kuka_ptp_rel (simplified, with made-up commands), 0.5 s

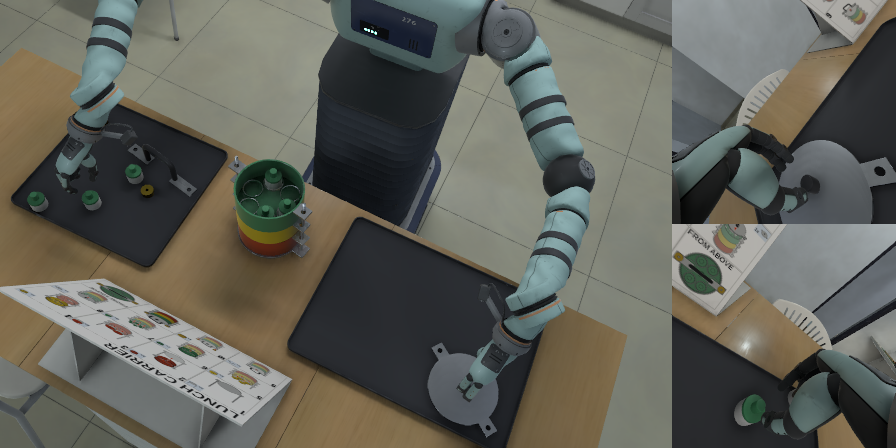R joints 97 77 -95 76 -120 53 -139, 680 -429 79, 0 0 -100, 94 -35 0, 17, tips 12 19 104, 13 60 106, 6 37 62. L joints 68 58 -33 57 89 -70 14, 716 405 64, 0 0 -100, -98 17 0, 30, tips 13 -18 104, 20 -61 105, 5 -61 105. Torso joints 135. Base. Camera 1118 222 1125, -48 -13 -87, -40 91 8

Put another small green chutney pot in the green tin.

R: PTP_REL {A1 -3.00, A2 -2.10, A3 -0.09, A4 -1.46, A5 -1.73, A6 -2.70, A7 3.56}
R: GRIP(8.0)
R: SET_thumb({thumb_x 0.2, thumb_y 5.9, thumb_z -0.5})
R: SET_index({index_x 0.5, index_y -7.0, index_z -0.5})
R: SET_middle({middle_x 0.0, middle_y 0.2, middle_z 1.7})
L: PTP_REL {A1 -0.03, A2 0.04, A3 0.01, A4 0.07, A5 0.01, A6 0.00, A7 0.04}
L: GRIP(29.8)
